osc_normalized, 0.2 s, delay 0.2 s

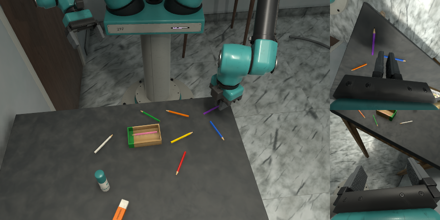R 451 -233 950, 69 42 -59, 64 -74 22, 94. L 695 227 872, 0 0 -100, 86 51 0, 9. Camera 1254 27 1564, -61 1 -79, 2 100 -1

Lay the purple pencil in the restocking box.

[0.000, 0.000, 0.000, 0.000, 0.000, 0.000, -1.00, -0.060, -0.076, -0.066, 0.000, 0.000, 0.000, 0.47]
